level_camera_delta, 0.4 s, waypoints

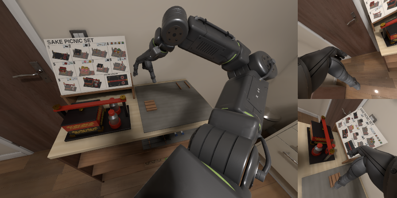R -18 214 369, 0 100 -1, -81 0 59, 81, tips 13 -10 103, 20 89 104, 5 90 105, -8 33 55, -18 33 50. L -506 165 -35, 0 100 0, 67 0 -74, 81, tips 13 10 103, 18 -89 104, 3 -90 105, -11 -90 102, -24 -88 86. Base. Head -42 43. Camera 1328, 0 68 74, 100 0 0

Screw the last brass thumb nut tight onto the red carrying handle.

done
